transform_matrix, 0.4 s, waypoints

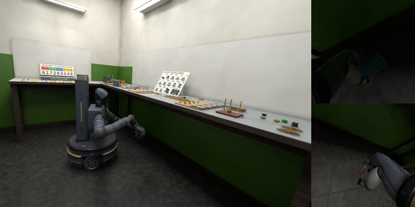R 452 -393 414, 0 0 -100, 99 -14 0, 5, tips 18 31 106, 18 59 108, 6 44 68, -10 41 61, -22 40 55. L 598 304 94, 1 1 -100, -68 -73 -1, 52, tips 15 -13 124, 24 -80 125, 6 -80 125, -10 -43 56, -22 -41 51. Base. Camera 134 -1676 1025, 32 93 -19, 95 -31 8
right matrix: 0.137 0.991 0.001 0.452 0.991 -0.137 -0.002 -0.393 -0.002 0.001 -1.000 0.414; gripper: 0.005; thumb: 0.018 0.031 0.106; index: 0.018 0.059 0.108; middle: 0.006 0.044 0.068; ring: -0.010 0.041 0.061; little: -0.022 0.040 0.055
left matrix: 0.733 -0.680 0.011 0.598 -0.680 -0.733 0.007 0.304 0.003 -0.013 -1.000 0.094; gripper: 0.052; thumb: 0.015 -0.013 0.124; index: 0.024 -0.080 0.125; middle: 0.006 -0.080 0.125; ring: -0.010 -0.043 0.056; little: -0.022 -0.041 0.051
base: 0.000 0.000 0.000

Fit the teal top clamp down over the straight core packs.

right gripper: 0.002; thumb: 0.018 0.032 0.105; index: 0.018 0.056 0.106
left matrix: 0.507 -0.862 0.011 0.538 -0.862 -0.507 0.004 0.341 0.002 -0.011 -1.000 0.238; gripper: 0.038; thumb: 0.016 -0.028 0.122; index: 0.023 -0.072 0.125; middle: 0.006 -0.073 0.123; ring: -0.011 -0.043 0.055; little: -0.021 -0.041 0.051
